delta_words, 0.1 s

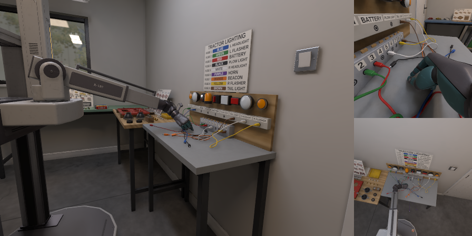R 103 275 1186, 58 79 20, 37 -4 -93, 0, tips 18 46 121, 16 64 122, 6 36 85, -9 32 78, -18 33 70. Base. Camera 1074, 0 17 99, 100 -2 0

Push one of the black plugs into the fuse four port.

R left 3 up 3 away 2 tipaway 0t497488501i500497500m500501501r500500500l500500501 B500500500
